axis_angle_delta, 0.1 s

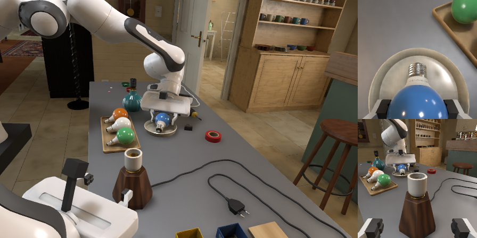R 570 -130 110, 52 86 0, 86 -52 0, 80. L 726 327 35, -22 -66 -72, -95 32 0, 59. Camera 629 -494 441, 18 89 -43, 98 -15 10

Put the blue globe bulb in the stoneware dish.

right position: 0.0 0.0 0.0
left position: 0.0 0.0 -0.2; rotation: 0.98 0.05 0.20 0.2; gripper: 7.5
